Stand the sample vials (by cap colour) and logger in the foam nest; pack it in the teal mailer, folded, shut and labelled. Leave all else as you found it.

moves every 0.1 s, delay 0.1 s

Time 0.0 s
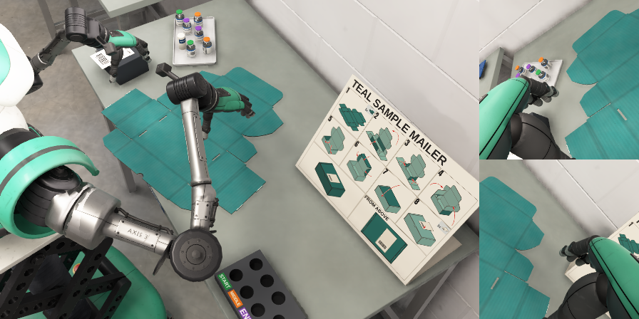C553 R491731452500600499571501570096t515488623i521606624m504606625r487607622l472604602e480715356 L426738510500600499428500430096t515512623i521394624m504394625r487393622l472396602e348747512

hold
R499496500e500495499 L500496500
R499489499e499486498 L499489499e500491497
R499480499e498477497 L499480499e500484494
R499473499501500499500e497473498 L499474499501500499500e501480492
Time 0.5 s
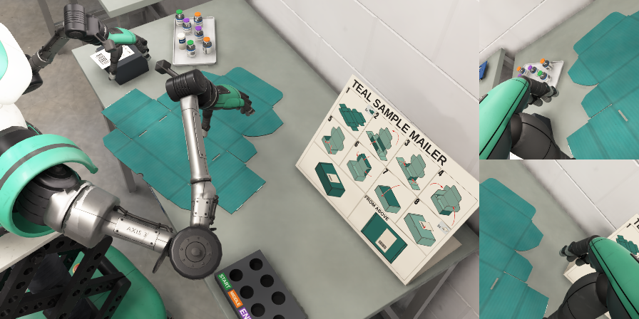C553 R491727452500600499571501570096t515488623i521606624m504606625r487607622l472604602e480712356 L426735510500600499429500430096t515512623i521394624m504394625r487393622l472396602e348745511

R499473500e497473499 L499473499e503479492
R500477500500500500500e498475499 L500477500500500500500e502480492
R501480500e497477499 L501480501e500481492
R501481501e497477499 L501481501e499481492
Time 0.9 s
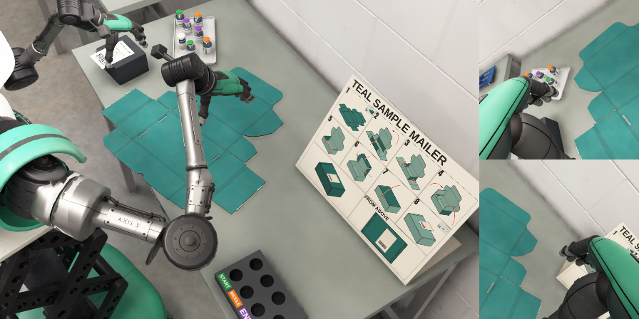C553 R490716452500600500571500570096t515488623i521606624m504606625r487607622l472604602e479701356 L426724509501600500428500430096t515512623i521394624m504394625r487393622l472396602e349737508

R500486501e497477498 L500485500e497483491
R500493500e497483497 L500493500e496490491
Re498492498 Le498497494
hold
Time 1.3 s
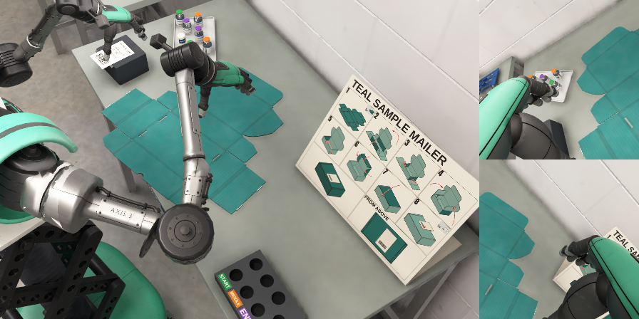C553 R491712452500600499571500570096t515488623i521606624m504606625r487607622l472604602e478692355 L426719510501600500428500430096t515512623i521394624m504394625r487393622l472396602e348730504

hold
L500499501500500500500
hold
B503505494
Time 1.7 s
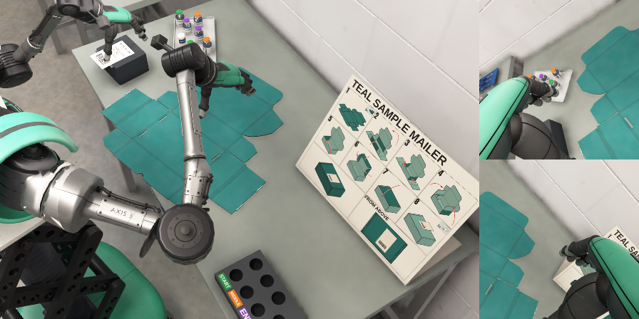C553 R491712452500600499571500570096t515488623i521606624m504606625r487607622l472604602e478692354 L426719510501600499428500430096t515512623i521394624m504394625r487393622l472396602e348730504

B511515481
B520527466
B527537454
L500502507 B532543446
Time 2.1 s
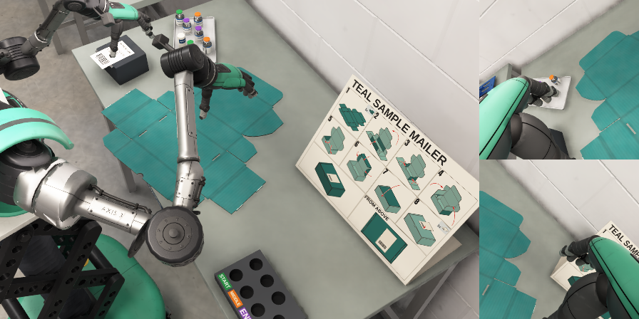C553 R492712451500600500576500565096t515488623i521606624m504606625r487607622l472604602e473692356 L432719514501600500424500435096t515512623i521394624m504394625r487393622l472396602e352730512

B534544444
B531540448
R502500497500500501500 B524531458
B515520473
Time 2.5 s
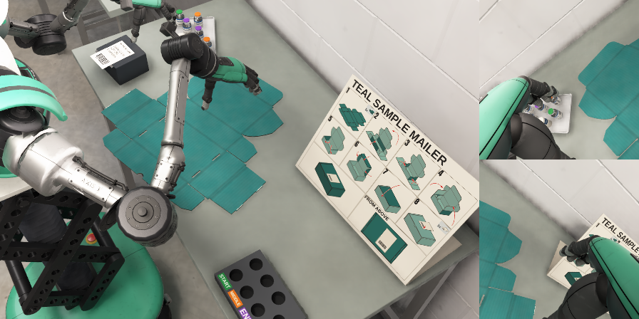C553 R494712456500600499585501552096t515488623i521606624m504606625r487607622l472604602e461692362 L445720527501600499415500448096t515512623i521394624m504394625r487393622l472396602e365730535

hold
hold
hold
hold
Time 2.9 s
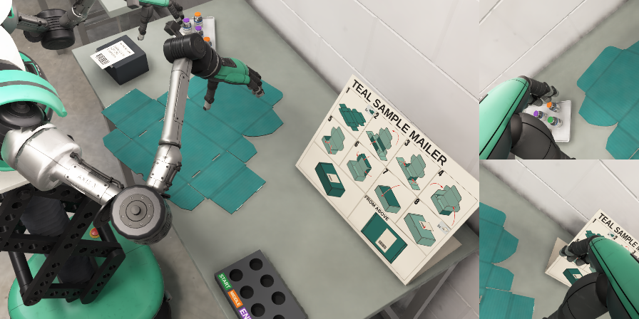C553 R495712454499600499587501549096t515488623i521606624m504606625r487607622l472604602e458692364 L448719527500600499413500451096t515512623i521394624m504394625r487393622l472396602e371730541

hold
hold
hold
hold
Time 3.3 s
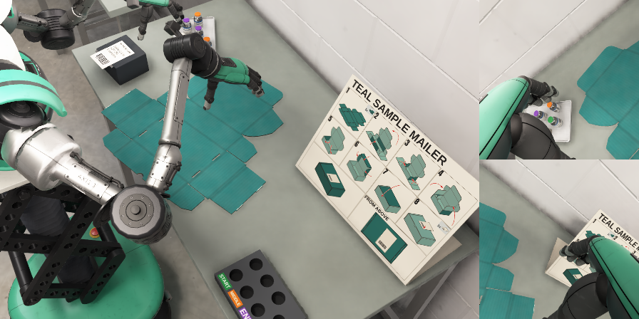C553 R495712455499600499587501549096t515488623i521606624m504606625r487607622l472604602e458692364 L448720528500600499413500451096t515512623i521394624m504394625r487393622l472396602e370730541

hold
Rt500498500i500503499m500501500
Rt500492496i500510495m500506497r500503499l500501499
Rt499485491i500518489m500514491r500509495l499506496
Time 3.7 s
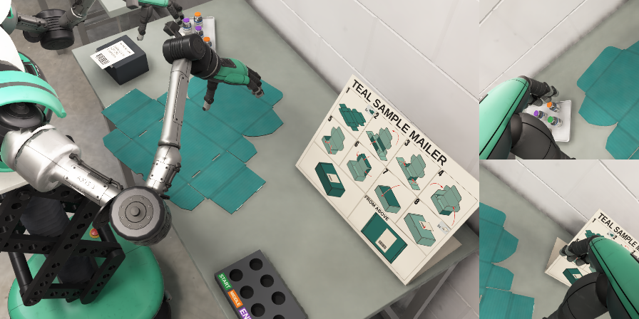C553 R495712455499600499587501549096t515486622i521608624m504607625r487607622l472604602e458692364 L448719527500600499413500451096t515512623i521394624m504394625r487393622l472396602e370730541

Rt501481487i500519487m500516489r500518488l498513490
Rt501484488i500516488m500516488r500519486l498516486
Rt502491492i500509491m500511491l498514486
Rt499496496i500504495r500507494l499509490
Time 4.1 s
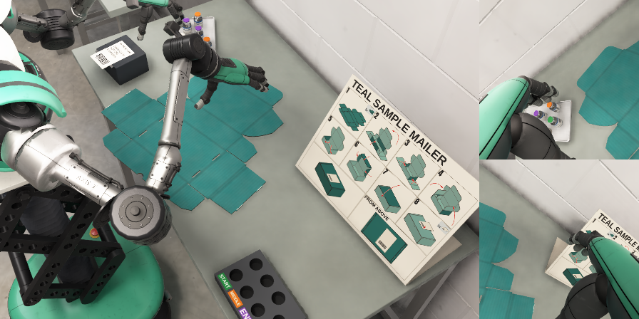C553 R495712455499600499587501550096t516466609i521628611m504626612r487626609l471617592e458692364 L448719527500600499413500451096t515512623i521394624m504394625r487393622l472396602e370730541

hold
Rl499504496
R499500501l499503496
R497501503502499502500
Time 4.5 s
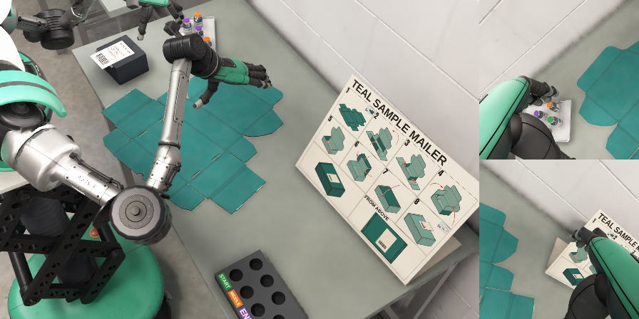C553 R495712455499600499587501549096t515464606i521630607m504630608r487631605l470624585e458692364 L448719527500600499413500451096t515512623i521394624m504394625r487393622l472396602e370730541

R494503507504499504500
R491504512507498507500
R486504517510497510500
R482504520513497513500
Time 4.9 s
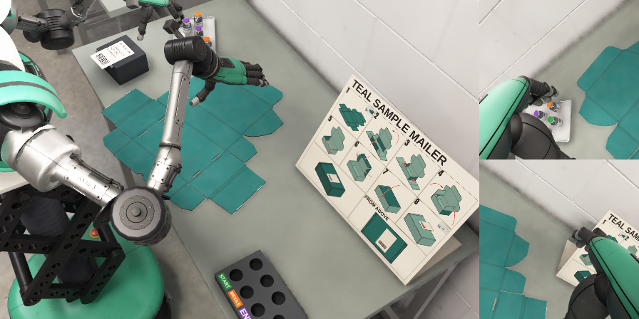C553 R492713459492599507585504552096t515464606i521630607m504630608r487631605l469625583e458693364 L448719527500600499413500451096t515512623i521394624m504394625r487393622l472396602e370730541

R478502523516497517500
R475499526518498520500
R473495529521499523500
R472489530524500526500e496510499
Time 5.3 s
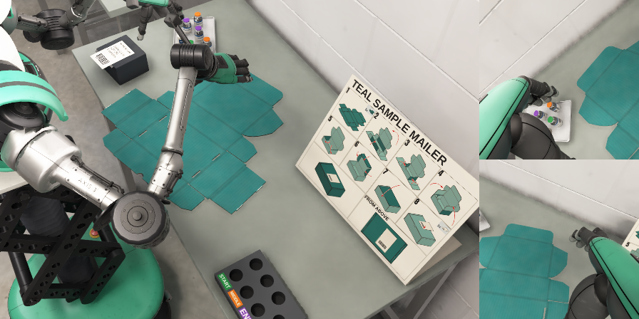C553 R481713470467590529582512556096t515464606i521630607m504630608r487631605l469625583e457696364 L448719527500600499413500451096t515512623i521394624m504394625r487393622l472396602e370730541

R473481529526502530500e495510498
R478473526527504534500e494512498
R485466523529506538500e493514498
R495460518530509542500e492516498
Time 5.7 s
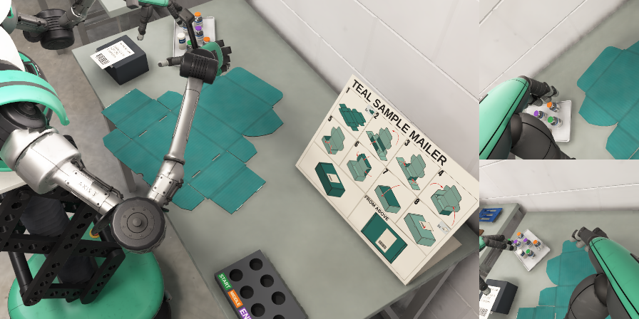C553 R470703484436550559575525561096t515464606i521630607m504630608r487631605l469625583e455701364 L448719527501600499413500451096t515512623i521394624m504394625r487393622l472396602e370730541

R509456512530512545500e491517497
R525456504530515548500e490517497
R542462494529517551500e488517496
R557472484529519554500e486517496
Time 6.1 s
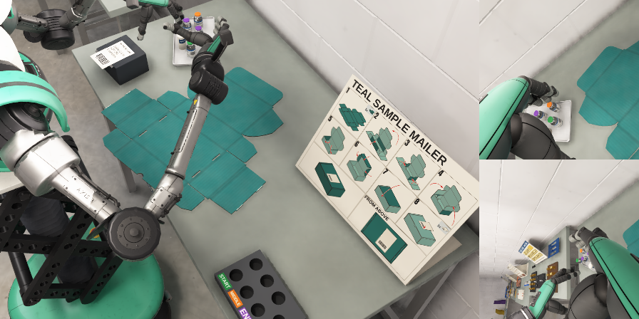C553 R476682489442475577564545563096t515464606i521630607m504630608r487631605l469625583e452708363 L448719527500600499413500451096t515512623i521394624m504394625r487393622l472396602e370730541

R571487474528522557500e485517495
R580507464526524559500e484518495
R583530454525525560500e482518494
R579553446523527561500
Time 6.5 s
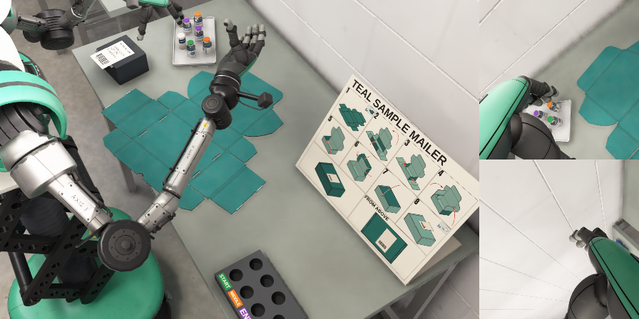C553 R509678476512424564539563567096t515464606i521630607m504630608r487631605l469625583e446714362 L448719527500600499413500451096t515512623i521394624m504394625r487393622l472396602e370730541

R569576441521528562500
R553593437520529561500e480515494
R536596435520529560500e480516496
R524574435527529556500e481519502
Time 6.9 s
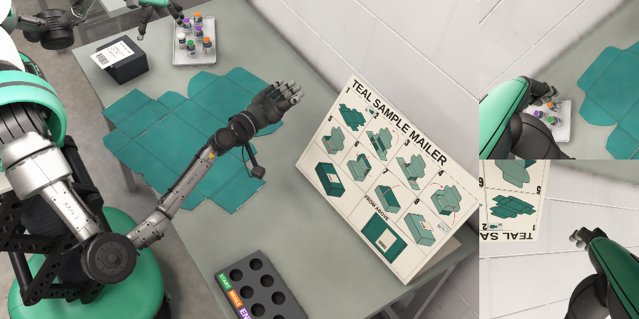C553 R538712448588458521512563577096t515464606i521630607m504630608r487631605l469625583e438720358 L448719527500600499413500451096t515512623i521394624m504394625r487393622l472396602e370730541

R518538440536528548500e484522510
R511519443539528541500e486522514
R502523438537528538500e485518509
R493534431533528537500e482513502
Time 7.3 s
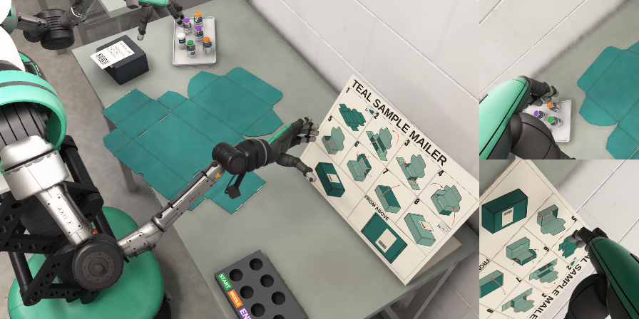C553 R545732421594525478516525596096t515464606i521630607m504630608r487631605l469625583e431728361 L448719527501600499413500451096t515512623i521394624m504394625r487393622l472396602e370730541

R484538429529528535500e481509497
R477534434526528532500e481506495
R472529441524526529500e482504494
R470523448523524527500e483502494
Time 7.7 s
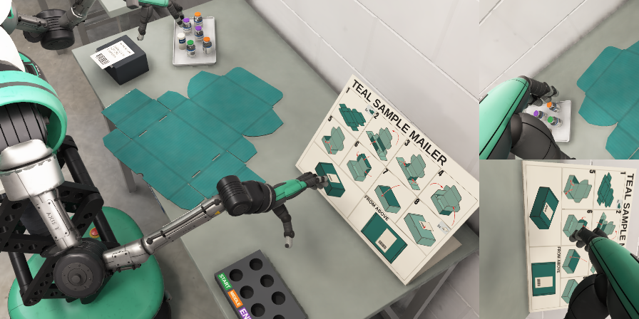C553 R535749392557576469548500588096t515464606i521630607m504630608r487631605l469625583e423732360 L448719527500600499413500451096t515512623i521394624m504394625r487393622l472396602e370730541

R469518455521522524500e485501494
R470513462518520521500e486501494
R472509468515517518500e487500494
R475506473513515515500e489500495
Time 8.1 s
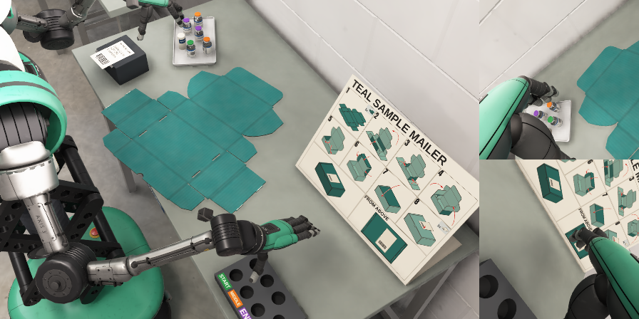C553 R521757375521596483573496568096t515464606i521630607m504630608r487631605l469625583e416733357 L448719527500600499413500451096t515512623i521394624m504394625r487393622l472396602e370730541

R478503478511512512500e491499496
R482502483509510510500e493499497
R487501487507507508500e495499497
R492500492504504505500
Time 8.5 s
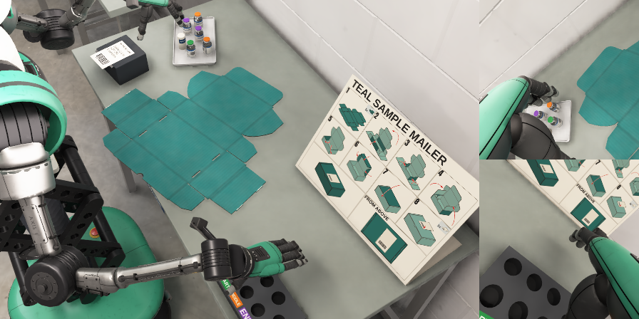C553 R511758367503600497584499554096t515464606i521630607m504630608r487631605l469625583e411733356 L448719527501600499413500451096t515512623i521394624m504394625r487393622l472396602e370730541

R496500496502502502500
hold
hold
hold
R498514499499502501500
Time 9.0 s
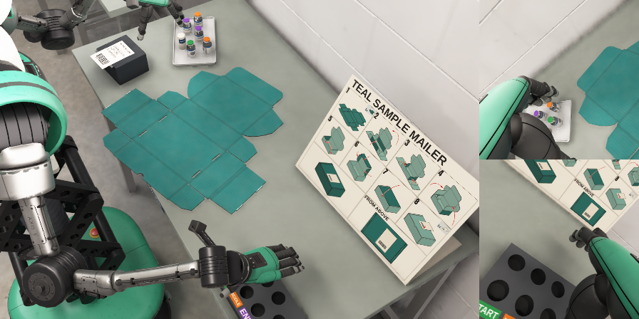C553 R509759365500600500585499552096t515464606i521630607m504630608r487631605l469625583e410733355 L448719527500600499413500451096t515512623i521394624m504394625r487393622l472396602e370730541

R496528497499503501500
R497532497
R498527499500502500500
R499523500
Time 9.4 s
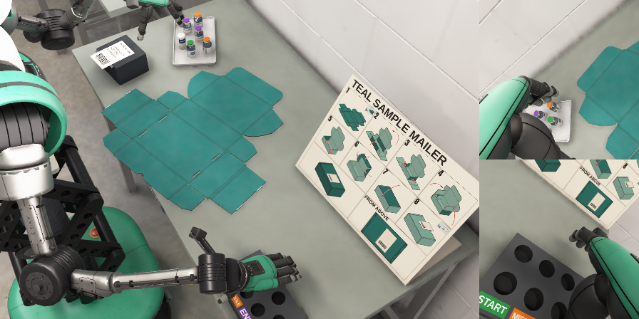C553 R508768364499600500587501550096t515464606i521630607m504630608r487631605l469625583e408735357 L448719527500600499413500451096t515512623i521394624m504394625r487393622l472396602e370730541

R500520500
R500519500
R500518500
R500511500
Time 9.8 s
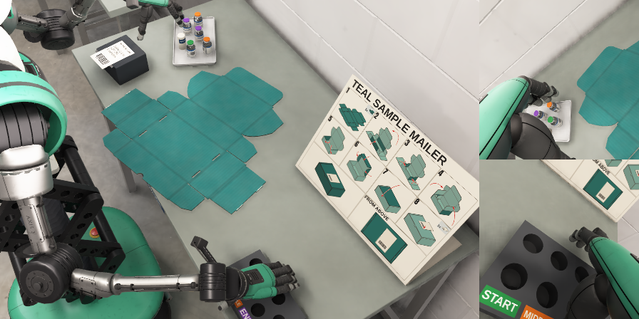C553 R508777364499600500587501549096t515464606i521630607m504630608r487631605l469625583e406737359 L448719527500600499413500451096t515512623i521394624m504394625r487393622l472396602e370730541

hold
R500500500
hold
Rt501503502i500496503m500497502r500496503l501498503
Rt501505505i500493505m500495504r500494505l502496505
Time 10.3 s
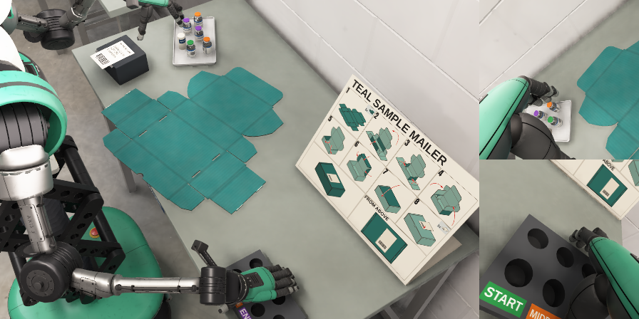C553 R508780364499600499587501549096t515464606i521630607m504630608r487631605l469625583e406737360 L448719527500600499413500451096t515512623i521394624m504394625r487393622l472396602e370730541

Ri500494505m500495504
Rt500503503i500495504m500496504r500495504l501496504
Rt500497497i500496504m500496504r500495504l501497503
Ri500495504m500495504r500495504l501497503
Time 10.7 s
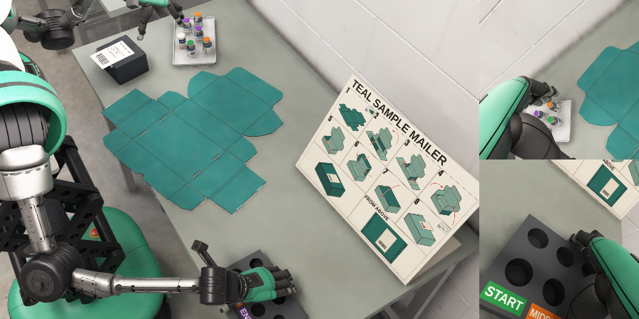C553 R508780364499600499587501549096t515468611i521622613m504624614r487624611l471620589e406737360 L448719527500600499413500451096t515512623i521394624m504394625r487393622l472396602e370730541

Ri500499501m500495504r500495504
Rm500495504r500495504l500497503
Ri500501499m500495504r500495504l500497503
Rm500494503r500494504l500497503
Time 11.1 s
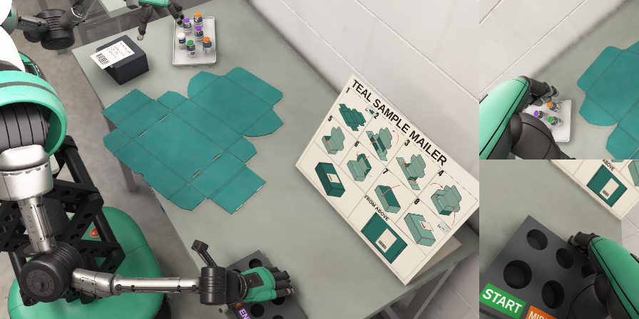C553 R508780364499600500587501549096t516465607i521621615m504618619r488617616l471616593e406737360 L448719527500600499413500451096t515512623i521394624m504394625r487393622l472396602e370730541

Rm500494503r500493504l500496503
Rm500494503r500498500l500496504
Rm500495503l500496504
Rt500501501i500498501m500501500r500499500l500496503
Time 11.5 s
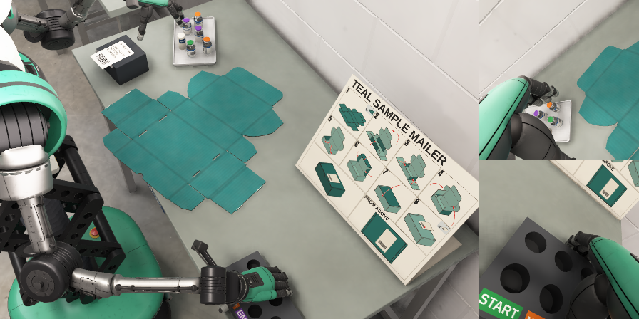C553 R508780364499600499587501549096t515464607i521621615m504611623r488612619l471612597e406737360 L448719527500600499413500451096t515512623i521394624m504394625r487393622l472396602e370730541

Rt500505503i500496502m500500499r500501500
Rt500506504i500496502m500499499
Rr500499500
Rm500498501
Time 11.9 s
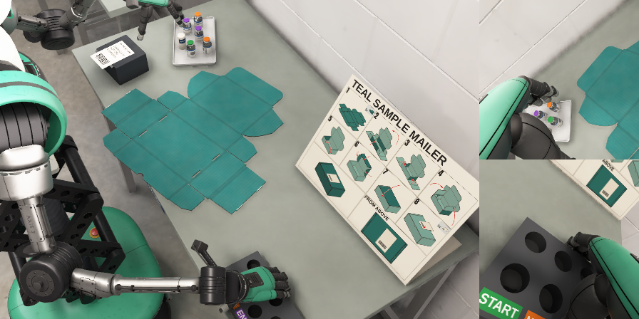C553 R508780364499600499587501549096t516466608i521617617m504612622r488613618l472607600e406737360 L448719527501600499413500451096t515512623i521394624m504394625r487393622l472396602e371730541

Rt499503502
Rm500497501r500501500
Rt500503502
Rt499503502m500498500l499502499
R499501499t499501501m500499500r500499500l500501500
R498501499i500501500m500501500r500499500
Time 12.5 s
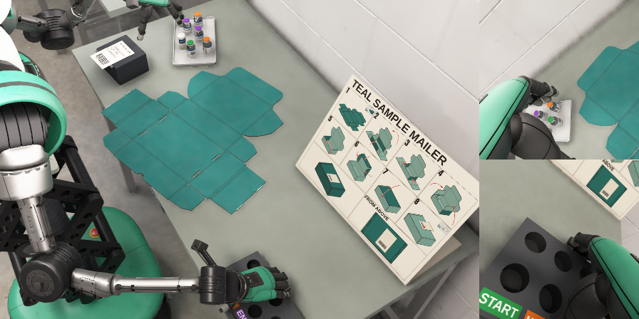C553 R508780364499600499587501549096t515466608i521617617m504612622r487613618l472607600e406737360 L448719527501600499413500451096t515512623i521394624m504394625r487393622l472396602e370730541

R497500498t501500500i500502499m500501499r500501499l500501500
R497499498i500503498m500502499r500502498l500501499
R497498498i500503497m500502498r500503498l500502499
R497498499t500500499i500508493m500507495r500508495l500505496
